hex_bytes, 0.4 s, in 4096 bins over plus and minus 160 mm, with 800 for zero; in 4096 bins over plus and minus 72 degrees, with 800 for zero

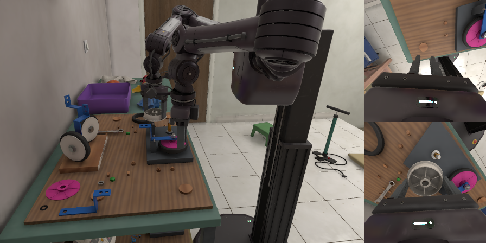R -110 393 990, 0 100 0, 82 0 -57, 88. L 7 347 650, 0 100 0, 17 0 98, 26. Base. Camera 531, 1 40 92, 100 -2 0

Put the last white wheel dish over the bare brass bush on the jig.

87385C7F98008008004168047FF801800800800C39800800800
